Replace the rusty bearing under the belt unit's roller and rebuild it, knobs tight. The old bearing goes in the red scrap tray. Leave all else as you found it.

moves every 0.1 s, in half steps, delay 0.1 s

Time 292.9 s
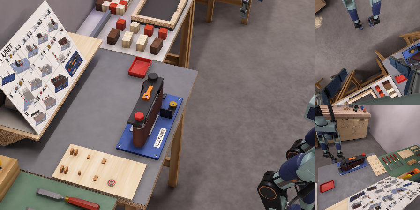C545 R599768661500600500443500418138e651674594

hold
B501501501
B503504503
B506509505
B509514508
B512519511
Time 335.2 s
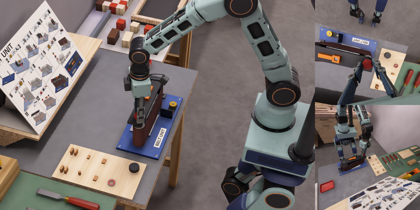C545 R491805549500600500530500405034e561682547

R500500500500380500500
R502500501500382500500
R503500499500382500500
R503500499500380500500
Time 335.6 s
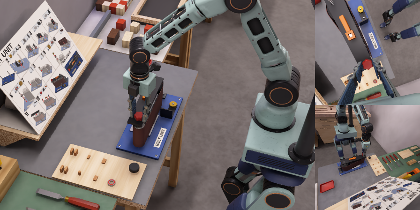C545 R491805549500600500593500464034e561682552

R503500499500380500500
R503500499500382500500
R503500499500380500500e503504522
R503500499500380500500
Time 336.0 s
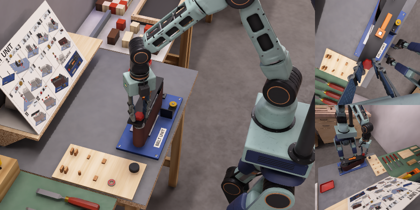C545 R492805550500600500586500550034e562683558

R502500501500380500500
R502500501500380500500
R503502499500388500514e501520557
R502500501500428500512
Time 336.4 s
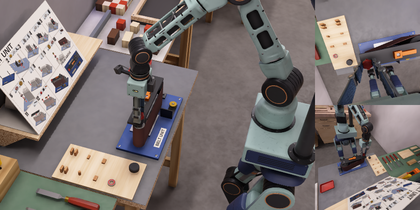C545 R492805550500600500515500599034e562685564

hold
R499500497500496500500
R499502497500508500500
R500500500500550500500
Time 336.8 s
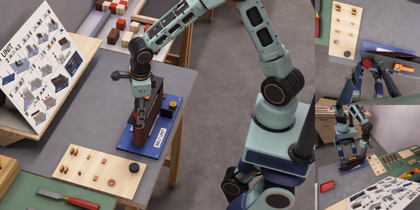C545 R492805550500600500483500598047e562687570

R500500500498596499500
R501498498500616500500
R500500500500620500500
R500500500500620500500
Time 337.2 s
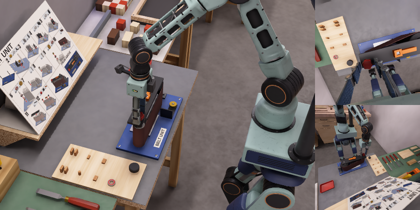C545 R492805550500600500540500591047e562685565

R500500500500620500500
R500498500500618500500
R502500501500618500500
R500500500500618500500
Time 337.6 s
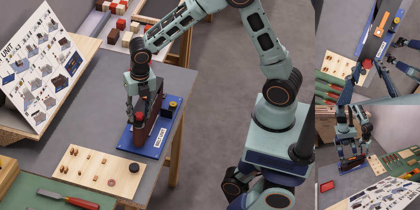C545 R492805549500600499597500525047e562683558

R500500500500620500500
R500498500500620500500
R501500498500620500500
R500500500500620500500
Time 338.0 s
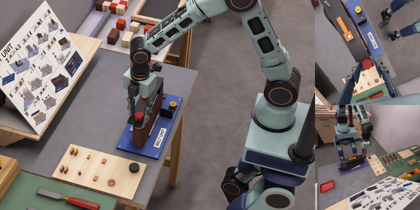C545 R491805549499600500581500441047e562682552

R500500500500618500500
R500500500500620500500
R501500498500620500500
R500500500500620500500
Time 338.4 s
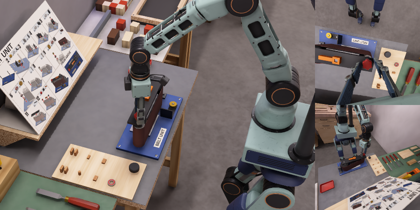C545 R491805549499600500504500400047e562682546

R500500500500620500500
R500500500500618500500
R500500500500618500500
R500500500500618500500
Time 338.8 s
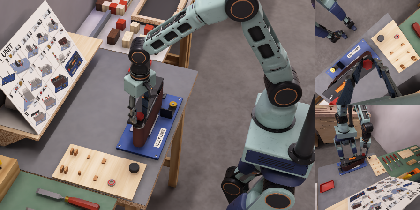C545 R491805550500600501424500435047e561682541

R500500500500620500500
R500500500500620500500
R500500500500620500500
R500500500500620500500
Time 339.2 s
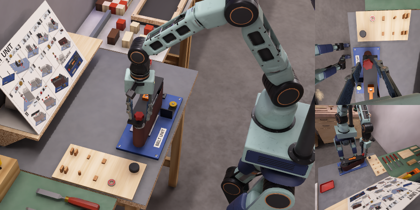C545 R491805551500600500402500518047e560682535

R500502500500618500500
R500502500500620500500
R500500500500620500500
R500500500502620501500
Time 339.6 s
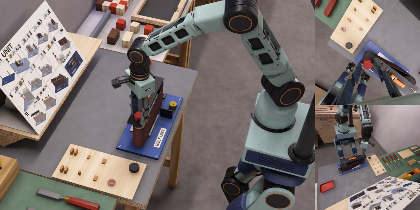C545 R492805551500600500453500588047e560683529

R500500500502610501475e492514453
R500500500500570500500
hold
hold
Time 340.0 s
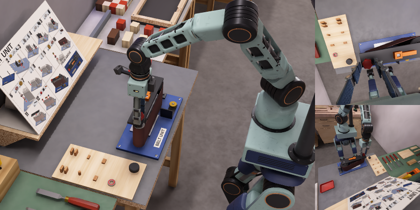C545 R492805550500600500526500597047e559686521

R499500502500500500500
hold
R500500500
hold
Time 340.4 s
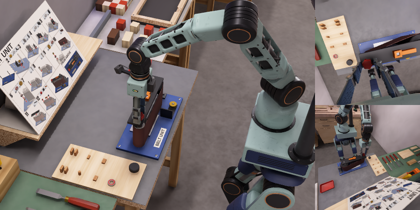C545 R492805550500600500527500596038e558686521

hold
hold
hold
hold
